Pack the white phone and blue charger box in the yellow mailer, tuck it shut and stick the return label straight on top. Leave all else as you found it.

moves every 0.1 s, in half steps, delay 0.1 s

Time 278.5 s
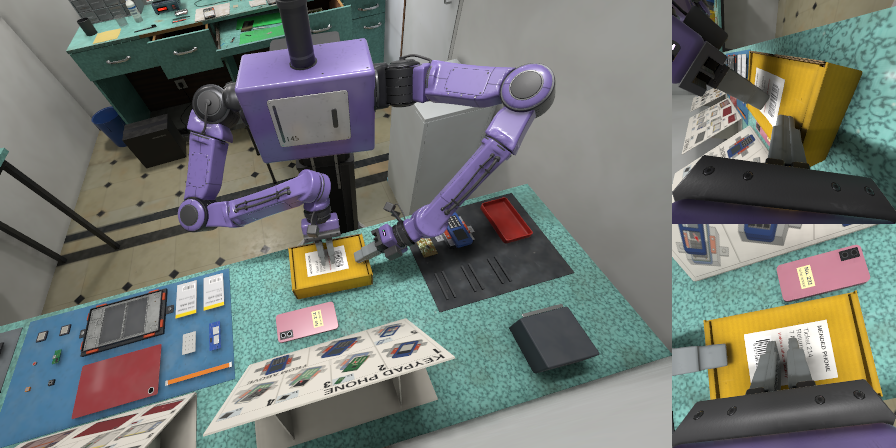C555 R476687351507586450401500485040e391660379 L496687353416553487552585507000e590601396

R501506498502500500540
R497506497502500500519
hold
hold
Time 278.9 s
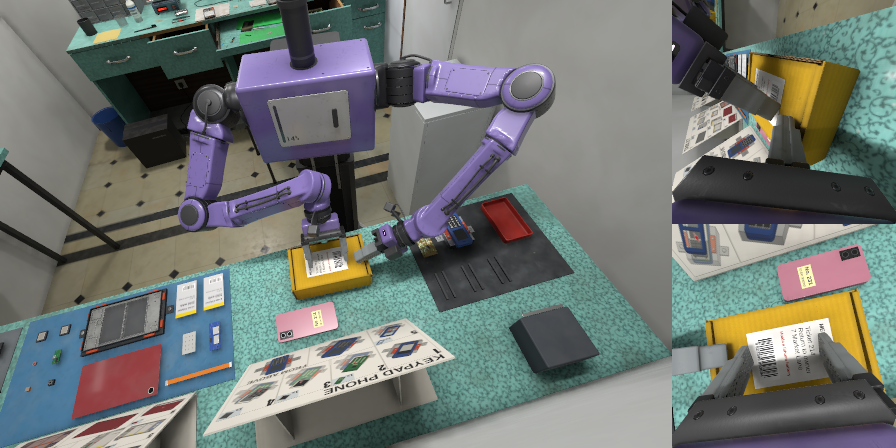C555 R476687351508586450401500485087e391660379 L495687353416552487552585507000e590601396

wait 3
R500494498
R499484494500500500460
R503482477500500500460e507496494
R506488455500500500460
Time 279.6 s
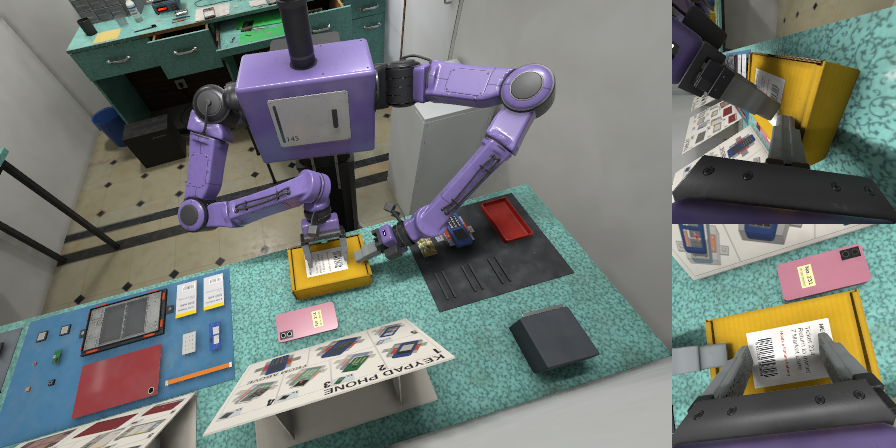C555 R476686351508587451401500485064e391659378 L495687353416552488552585508000e590601396

R506504457500500500460
R505518470500500500460
R503518487
R501512496500500500540
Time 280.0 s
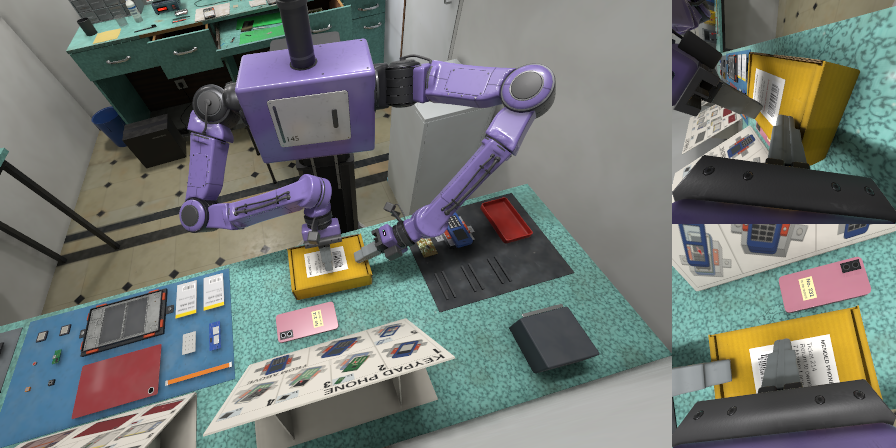C555 R477686345507587451401500485000e392660378 L495687353416552488552585508000e590601396

R500506500500500500540
R500506500500500500540
R503506497500500500540
R503506497500500500540
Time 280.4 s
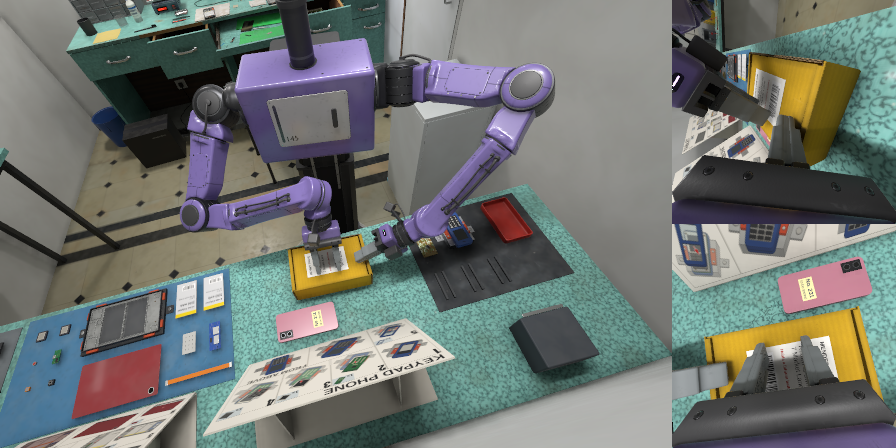C555 R476687345507586450401500485058e392660379 L496687353416553487552585508000e590601396

R501504496500500500514
R499506496
hold
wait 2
R499504496
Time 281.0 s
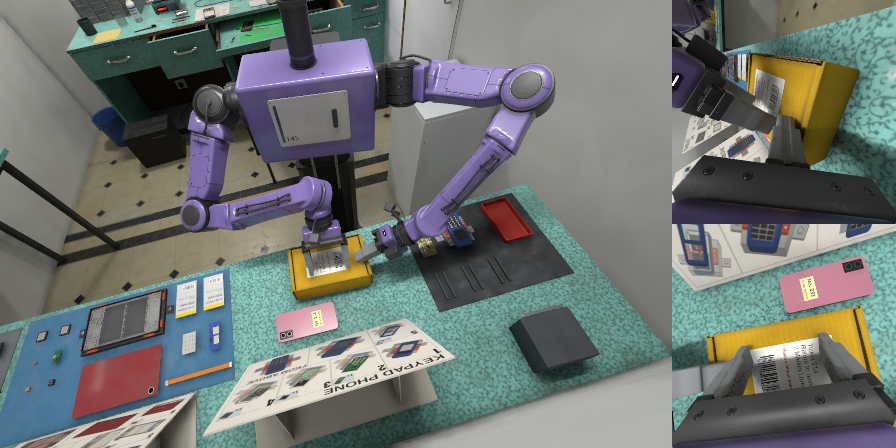C555 R477687345508586450401500485087e392660379 L496687353416552487552585508000e590601396

R499494496
R498484500500500500460
R493484539500500500460
R486494581500500500460
R485510586500500500460e486504510
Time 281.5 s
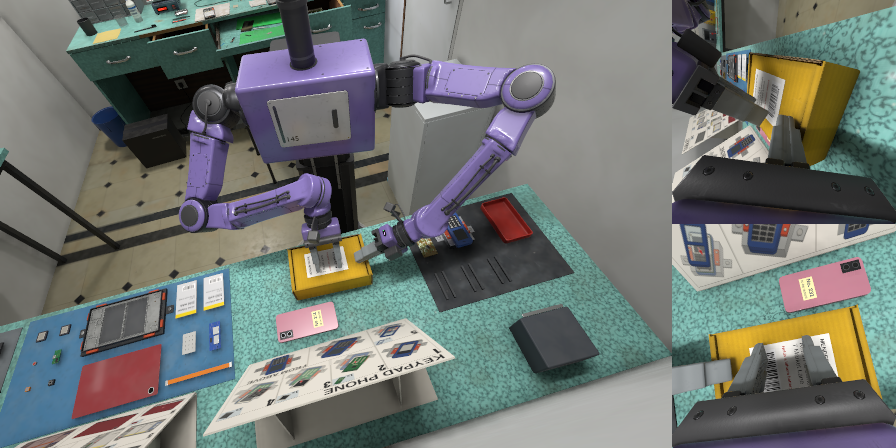C555 R476685349508586450401500485036e391659378 L496687353416552488552585508000e591601396

R489522558502500500464
hold
R499514506502502500540
R500506500500500500540
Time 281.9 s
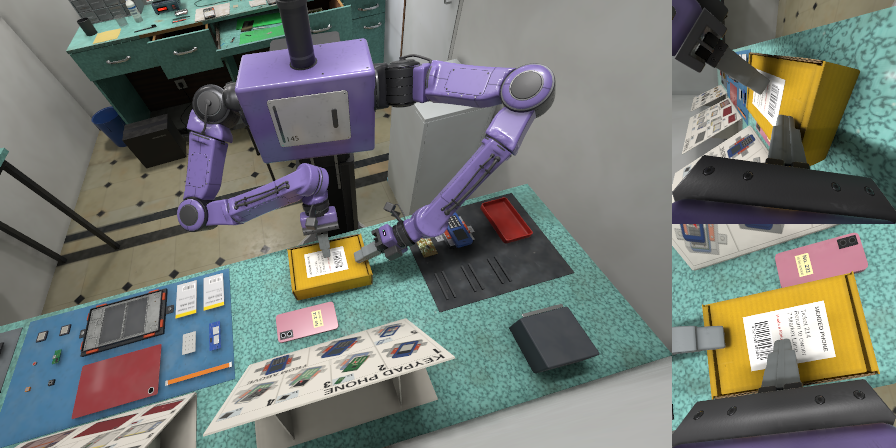C555 R475687357508586450401500485000e389660380 L496687353416552488552585508000e590601396

R500506500500500500540
R498506499500500502540
R497506497500500502540
R497506497502500501520
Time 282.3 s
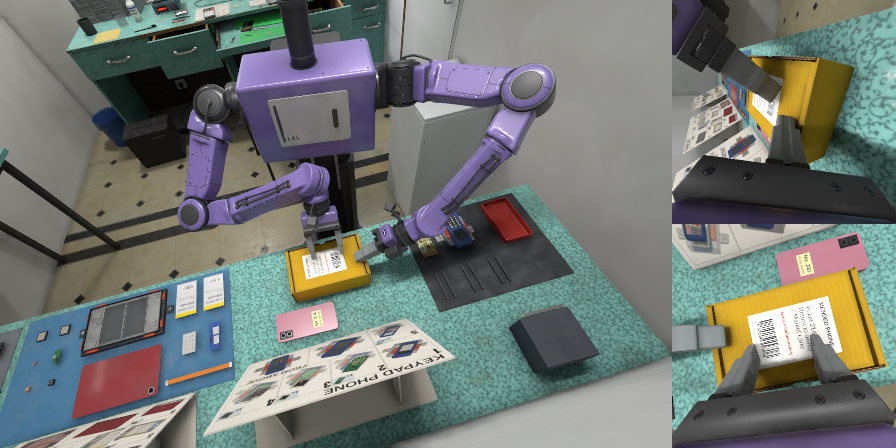C555 R475687357508586450401500485080e390660380 L495687353416552488552585507000e590601396

R498506499502500500500
hold
hold
hold
R497486497 L501482498e494476501
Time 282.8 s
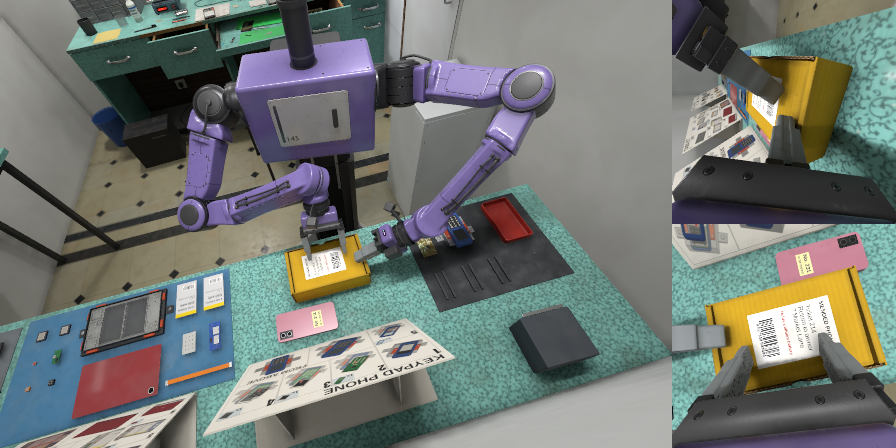C555 R475687357508587450401500484087e390660380 L495687353416552488552585508000e590601396

R495462495 L506458501
R483432490 L524428505
R470410486500500500506 L544408514500500498540
R448406481 L567402523500500500540
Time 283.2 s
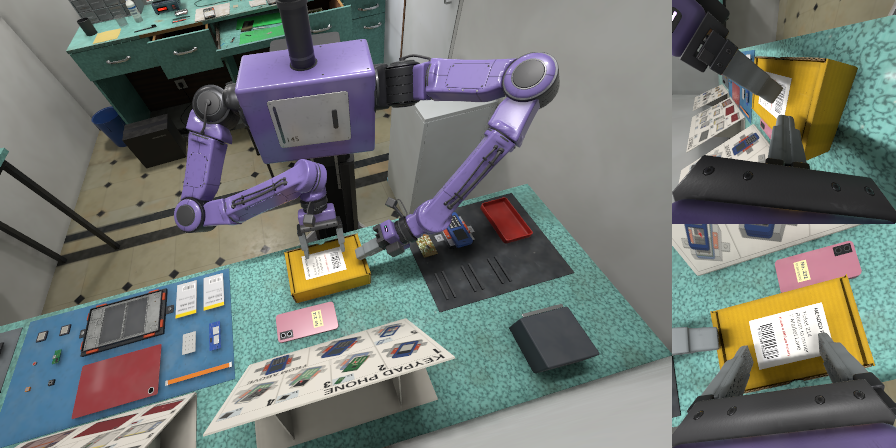C555 R473680356508587451401500485092e389656376 L499679353416553487552585508015e591592401

R430412475 L579406529500500500540
R417422468e430462510 L572422526500500500540
R411432463 L558438521500502500539
R418444468 L536462512
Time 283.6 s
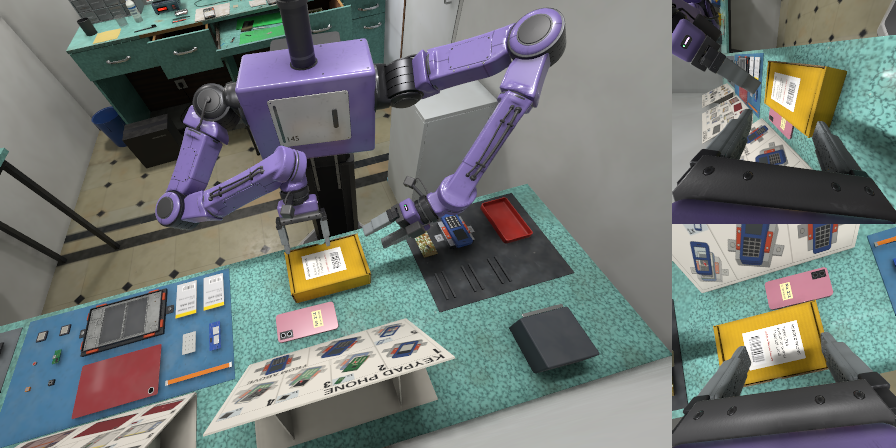C555 R461666351508587451401500484094e379649377 L510665357416553487552585508094e594581416

R434458474
R459474483 L507494503
R479486490
hold
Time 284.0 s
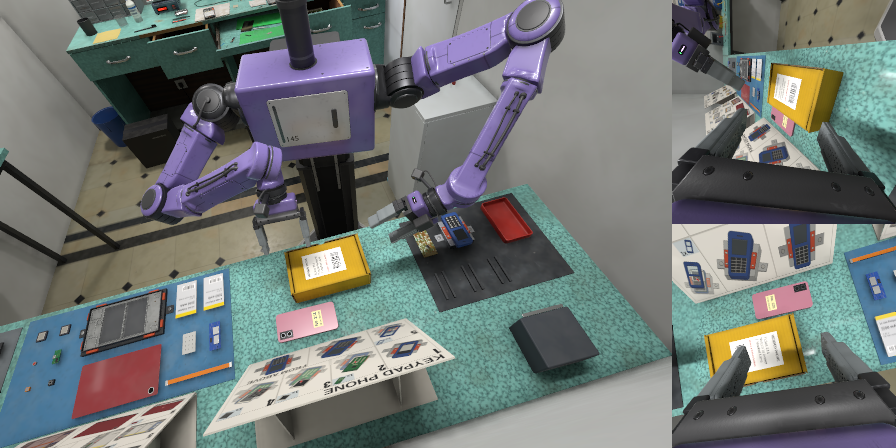C555 R453661348508587451401500484094e372646379 L512663358416553487552585508094e594580418

hold
hold
hold
L500500500
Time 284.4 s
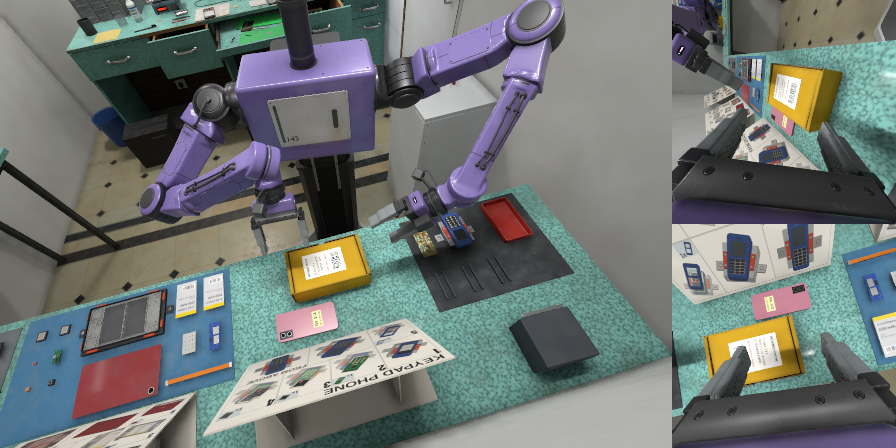C555 R453661348508587451401500485094e372646379 L512663358416553488552585508094e594580418

hold
hold
hold
hold
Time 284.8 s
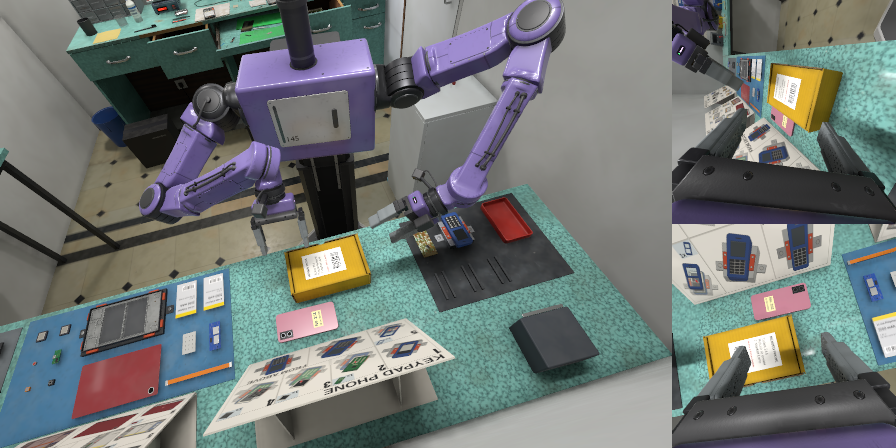C555 R453661348507587451401500485094e372646379 L513663358416553488552585508094e594579418

hold
hold
hold
hold
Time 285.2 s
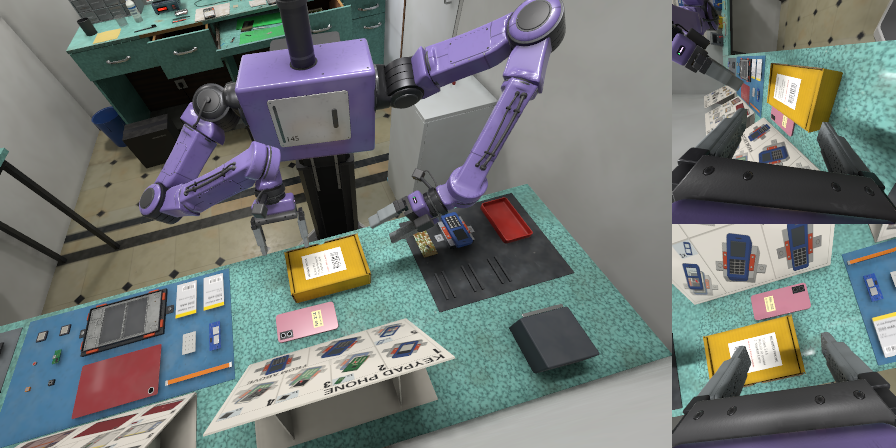C555 R453661348507587451401500485094e372646379 L513663358416553488552585508094e594579418

done
